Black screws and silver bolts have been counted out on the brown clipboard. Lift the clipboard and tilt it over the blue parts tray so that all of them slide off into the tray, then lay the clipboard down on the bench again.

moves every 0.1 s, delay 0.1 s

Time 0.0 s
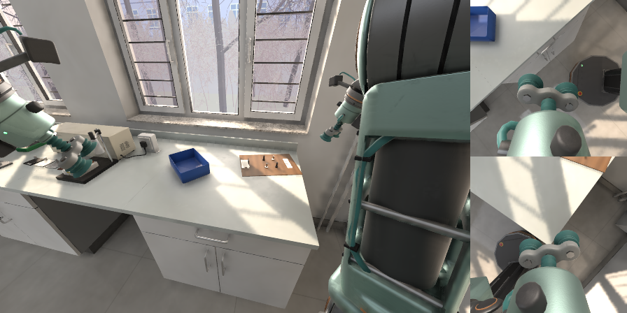C531 R573547361480595526580500560040e542494289 L443534309534587536541520411040e404506220

hold
R498503504501501499500 L500500500
R494506510503502498500
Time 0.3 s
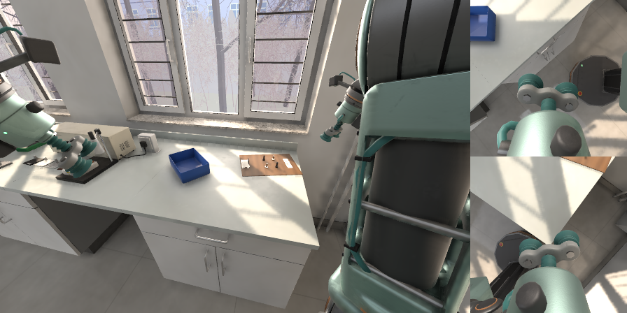C531 R573548361481595526580500559040e541494289 L443534309534587536541520411040e404506220

R488512520507504496500
R482519530510506495500
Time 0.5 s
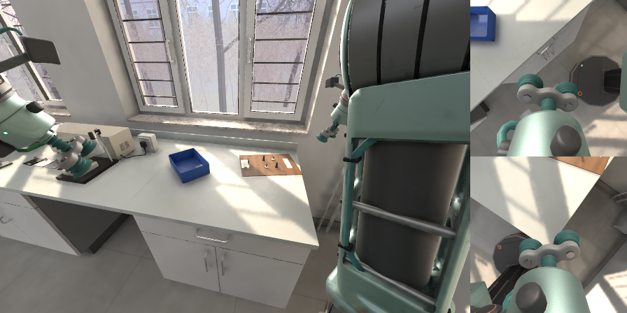C531 R570550365484594531582495557040e536496291 L443534309534587536541520411040e404506220

R477524537513507494500
R476526540515507494500e456520517
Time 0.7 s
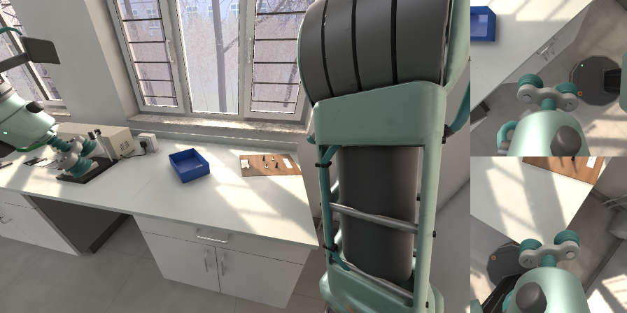C531 R566555373490591540584487552040e528499294 L443534309534587536541520411040e404506220

R476527541516507496500e458522518
R477528541517507497500e463523517
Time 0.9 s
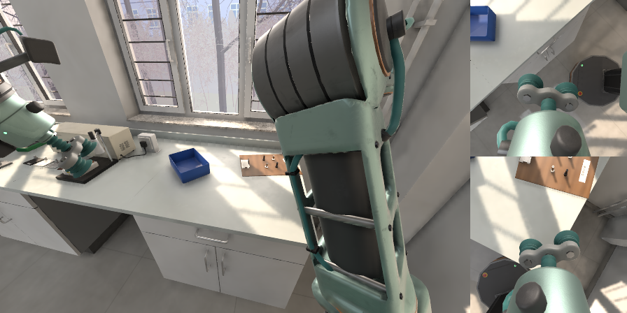C531 R561561382495586550586478546040e519503298 L443534309534587536541520411040e404506220

R477529541516506499500e471521516
R476529540513505501500e486514513
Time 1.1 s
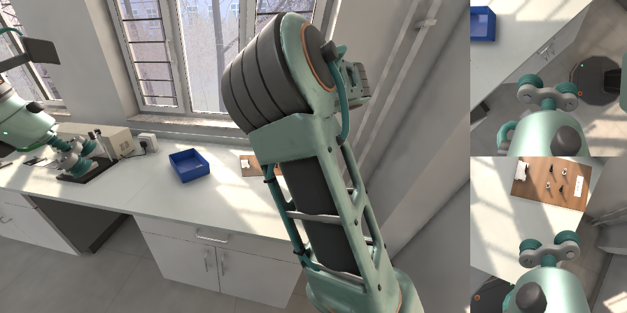C531 R556567391498580560588473540040e513508302 L443534309534587536541520411040e404506220

R476530540506504502500e503505514
R477531540496504502500e526496518
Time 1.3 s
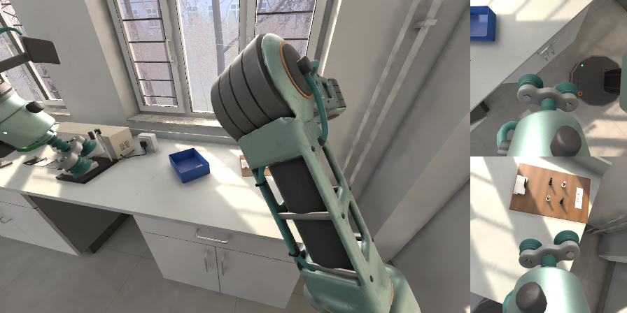C531 R551573399499577564589472536040e513509305 L443534309534587536541520411040e404506220

R478532540488503503500e547491525
R477532539485503503500e555497533
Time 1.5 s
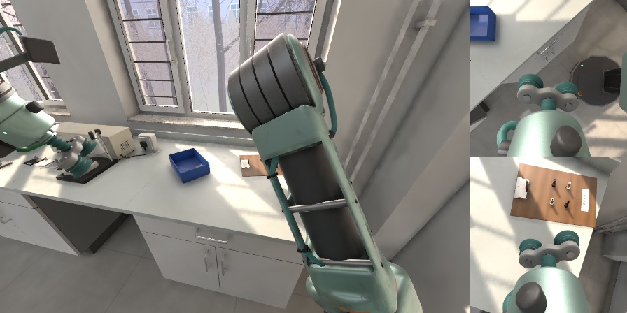C531 R546580408499582557590476536040e522508311 L443534309534587536541520411040e404506220

R476532538483503503500e549511542
R476534537482503503500e538525549
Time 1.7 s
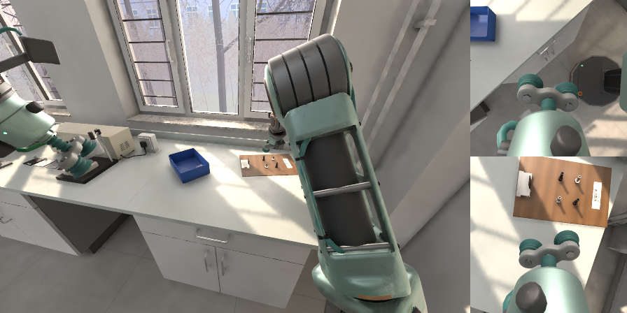C531 R541587416498589546592483536040e532509319 L443534309534587536541521411040e404506220

R477536536482504502500e527537552
R479539534483504501500e519547551
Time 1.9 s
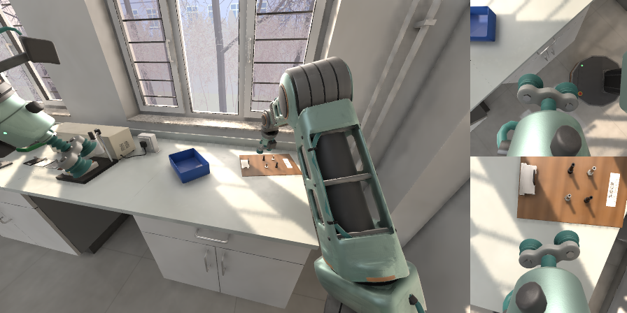C531 R536595423498594534593489536040e539517330 L443534309534587536541521411040e404506220

R482542531483503500500e512557549
R484544528483503500500e504568547
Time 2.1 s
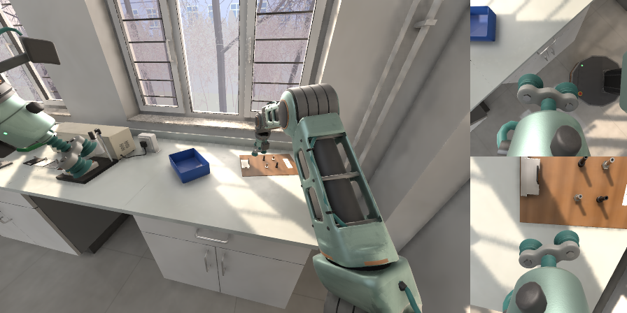C531 R532604430499598521594494534040e541529341 L443534309534587536541520411040e404506220

R487545522485503500500
R490545517488502499500
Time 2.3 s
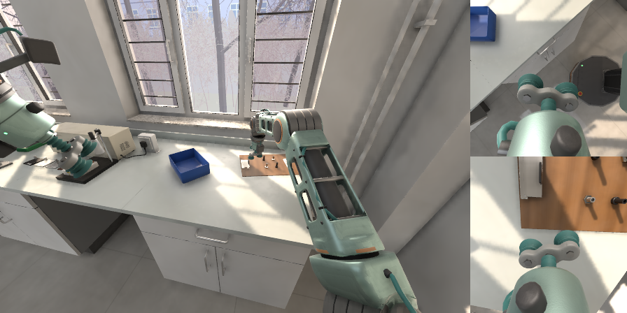C531 R530614435499600509595498533040e541545350 L443534309534587536541520411040e404506220

R494537511491502499500e492565519
R498527505495502500500e494545510
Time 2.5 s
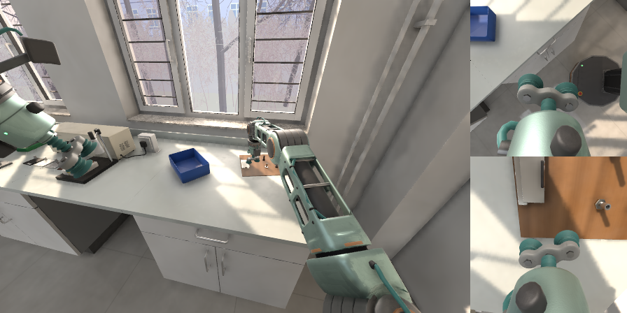C531 R528622437500600501595499531040e539559354 L443534309534587536541520411040e404506220

R499515501e496521503
hold
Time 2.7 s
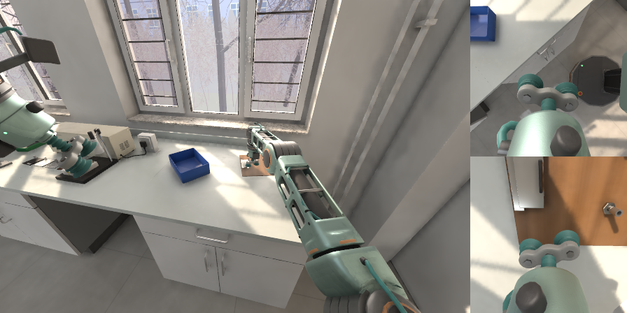C531 R528626437500600500595500530040e539565356 L443534309534587536541520411040e404506220

hold
hold
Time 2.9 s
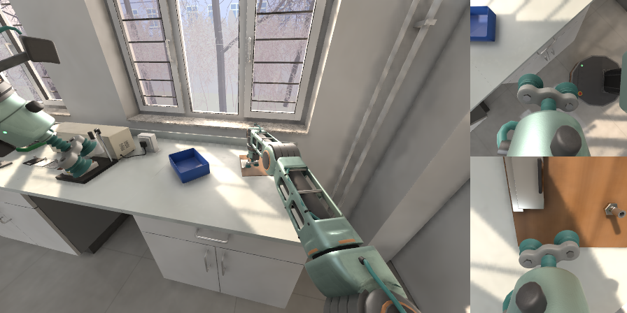C531 R528626438500600500595500530040e539565356 L443534309534587536541520411040e404506220

hold
R500500500
R500501500500500500460
R500505499
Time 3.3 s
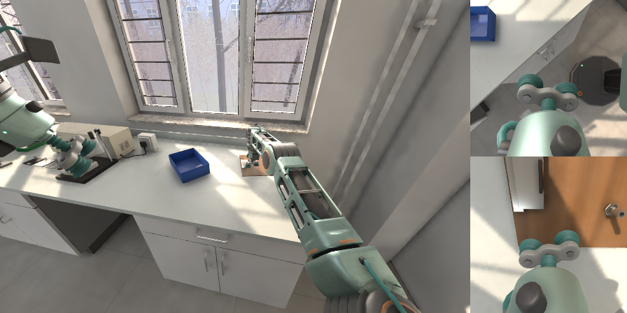C531 R528626438500600500595500530040e539565356 L443534309534587536541520411040e404506220

R500510499
R501517499
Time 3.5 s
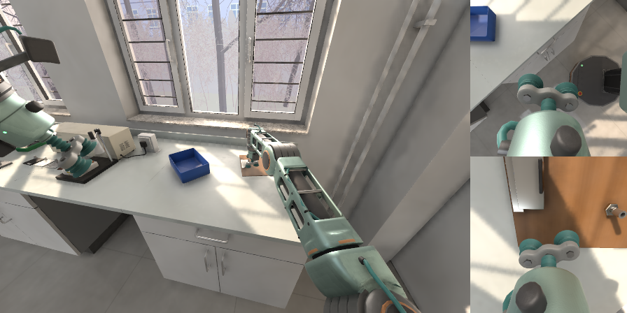C531 R528627437500600500595500530000e539565356 L443534309534587536541520411040e404506220

R501522498e498514503
R501521498e497515502
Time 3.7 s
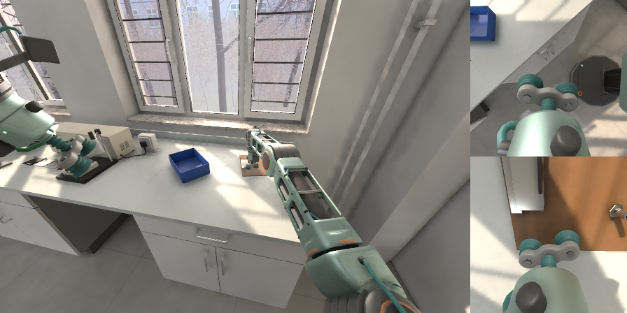C531 R528631437500600500595500530000e538568356 L443534309534587536541520411040e404506220

R500517499e497514501
R500512500e499510501
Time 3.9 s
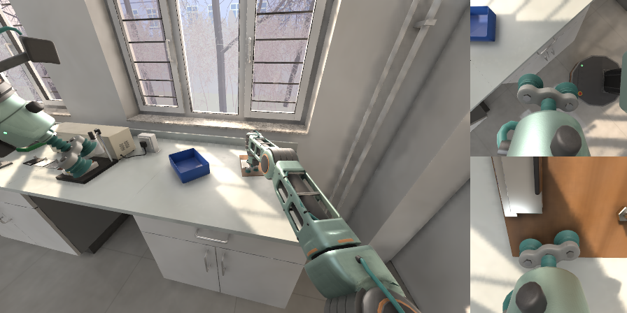C531 R529636437500600500595500530000e538571356 L443534309534587536541520411040e404506220

R500508500e500505500
R500507500e501501500
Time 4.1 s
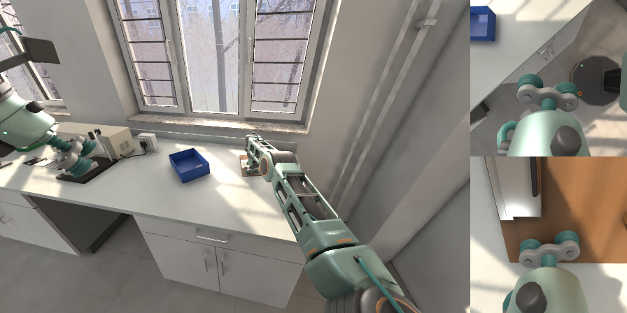C531 R529637437500600500595500530000e538572357 L443534309534587536541520411040e404506220

hold
hold
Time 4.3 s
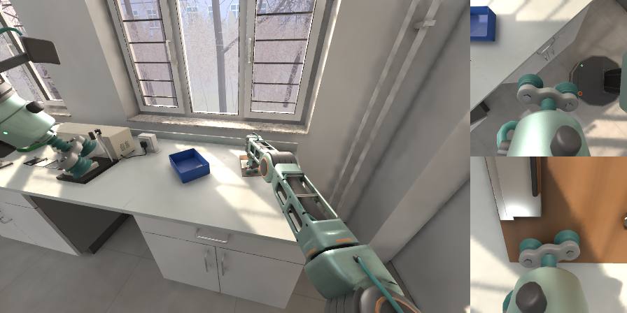C531 R529637437500600500595500530000e538572357 L443534309534587536541521411040e404506221

R500506500
R500497500
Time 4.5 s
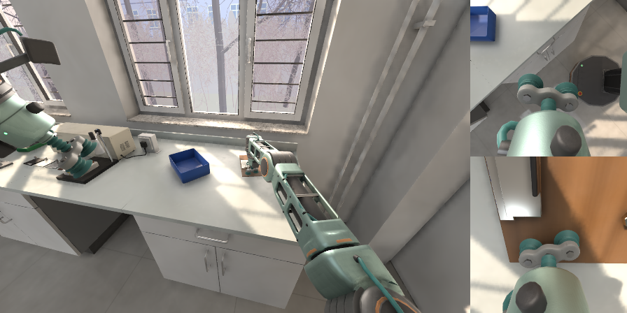C531 R529637437500600500595500530000e538572357 L443534309534587536541521411040e404506220

R499486499
R497473496500497500500
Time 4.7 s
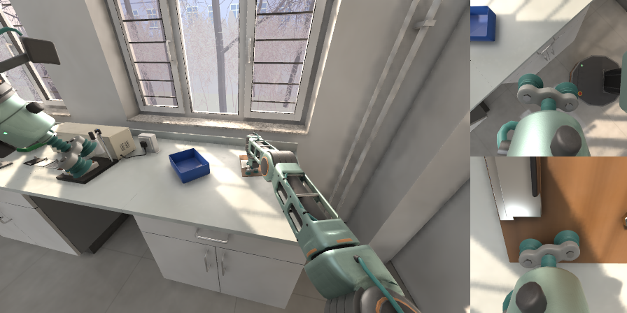C531 R528636437499600500595501530000e538569356 L443534309534587536541520411040e404506220

R494465492501494499500
R488463484501489498500
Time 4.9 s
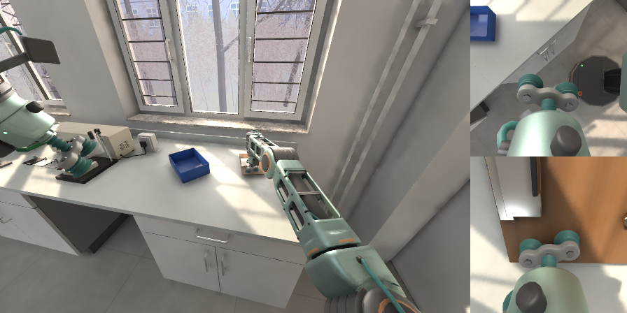C531 R528631435499600499594502533000e538563355 L443534309534587536541520411040e404506219

R482467479501485498500
R481476477501482499500
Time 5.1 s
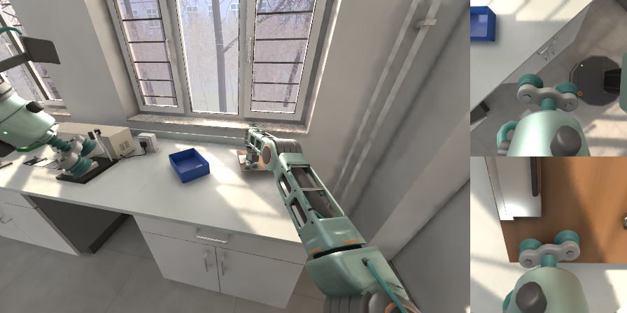C531 R524623432499600499591501542000e537553352 L443534309534587536541520411040e404506220

R482483477501481499500
R483488477501482499500
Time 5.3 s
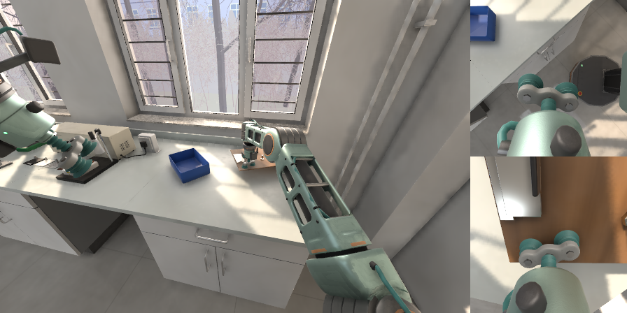C531 R521619427499600499584501554000e537545349 L443534309534587536541520411040e404506220

R483490479501482499500
R483493480501482500500
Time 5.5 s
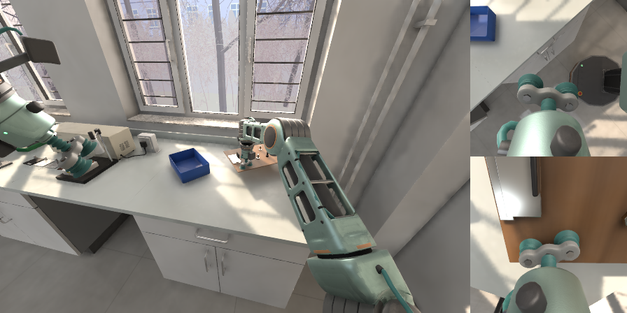C531 R517617422500600499576501565000e536540347 L443534309534587536541520411040e404506220

R484494482501482500500
R485495484501482500500
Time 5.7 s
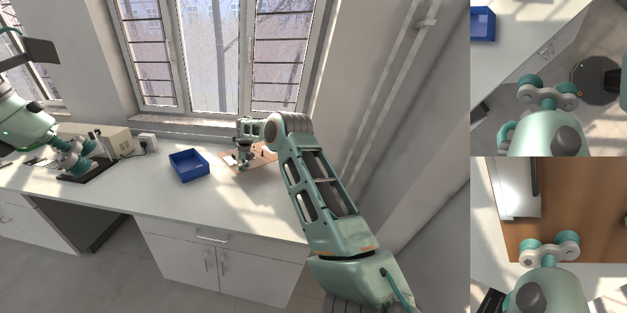C531 R513616418500600499566501575000e536536344 L443534309534587536541520411040e404506220

R486496485501482499500
R486497486501482500500
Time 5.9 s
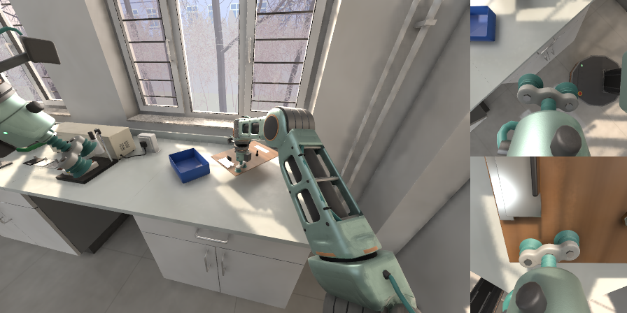C531 R510615415500600499555501584000e534534343 L443534309534587536541520411040e404506220

R486498488501482500500
R486498490501481500500
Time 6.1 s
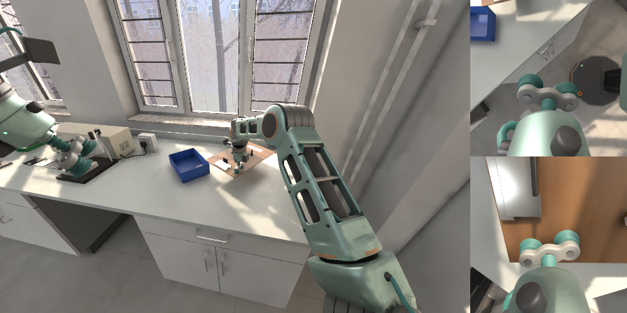C531 R507615412500600499543501590000e533532341 L443534309534587536541520411040e404506220

R486499491501482500500
R485499493502482500500
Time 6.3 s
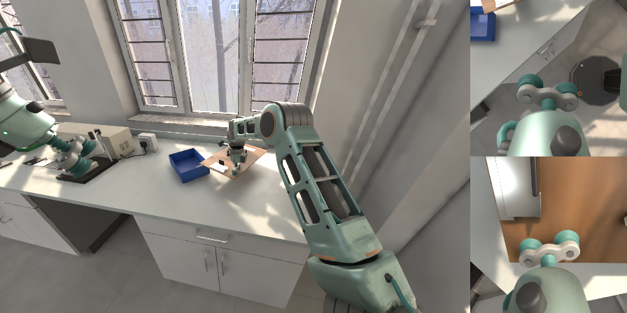C531 R504615410500600498529501596000e531531340 L443534309534587536541520411040e404506220

R486499495502482501500
R486499496501482501500
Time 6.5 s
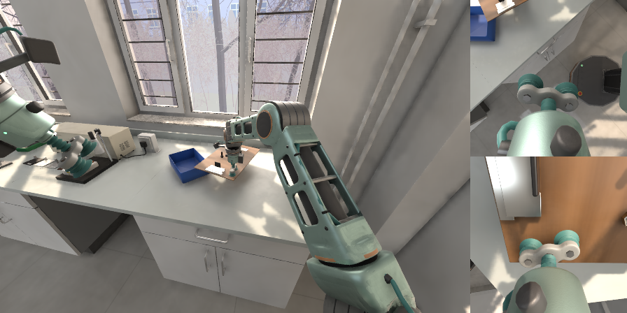C531 R501615408501600499516501599000e529531339 L443534309534587536541520411040e404506220

R486500497501483500500
R486500498502485500500
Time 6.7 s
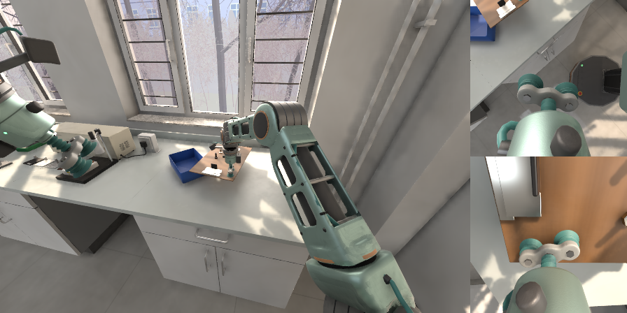C531 R498615408500600498502502600000e526531339 L443534309534587536541520411040e404506220

R488500500502487501500
R491499500502491502500
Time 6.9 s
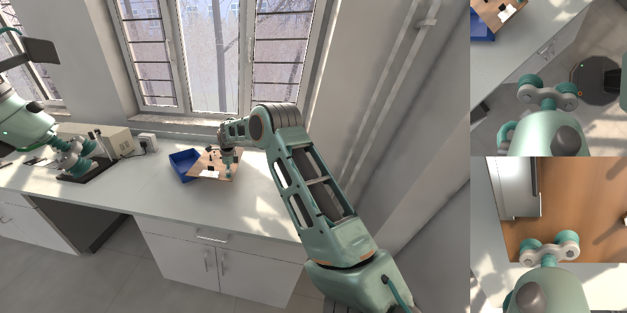C531 R495615407501600499491501600000e524532338 L443534309534587536541520411040e404506220

R495499500502495501500
R497499500502497501500
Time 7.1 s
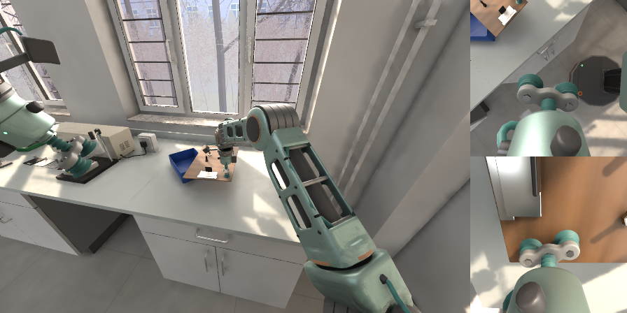C531 R493615407500600499485501599000e524532338 L443534309534587536541520411040e404506220

hold
hold
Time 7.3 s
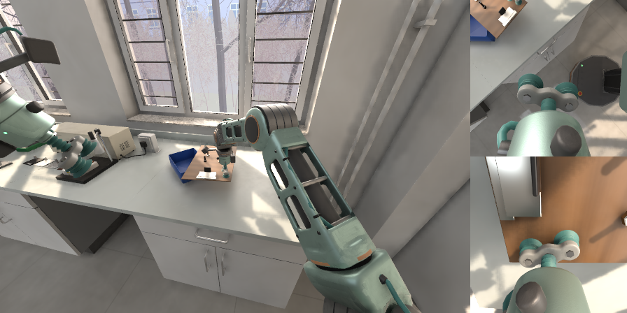C531 R493616407500600500483500598000e523532338 L443534309534587536541520411040e404506220

hold
R498492499501500497500
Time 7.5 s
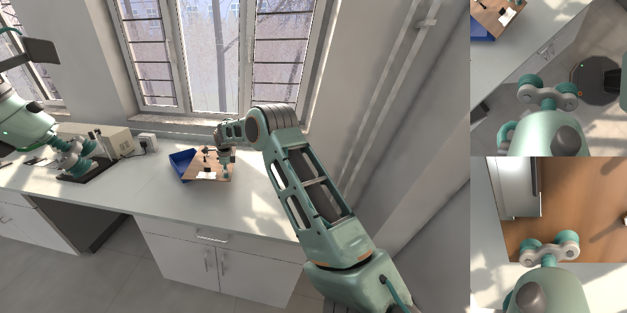C531 R493616407500600500483500599000e524532338 L443534309534587536541520411040e404506220

R496484499501500493500
R495477499501500489500
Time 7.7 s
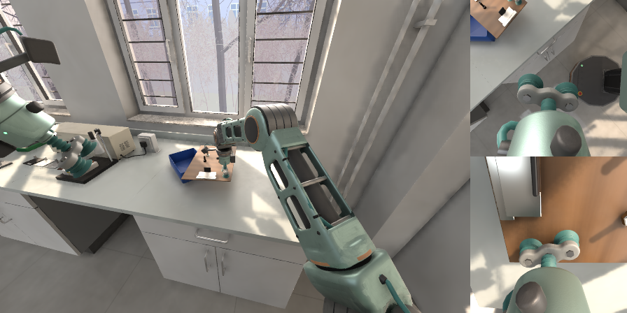C531 R492614407504600499483501599000e520532337 L443534309534587536541520411040e404506220

R496475500500500487500
R497478501500500488500
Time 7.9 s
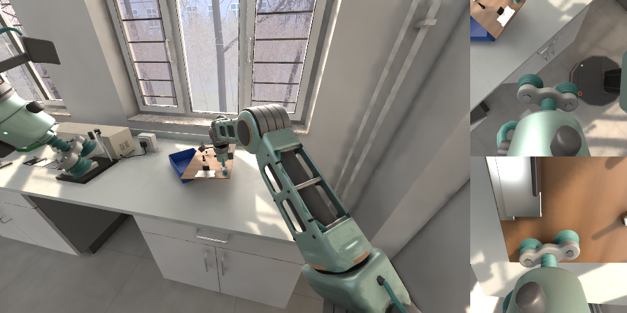C531 R491609407513599499483504599000e515534335 L443534309534587536541520411040e404506220

R497482501501500491500
R497484501501500492500
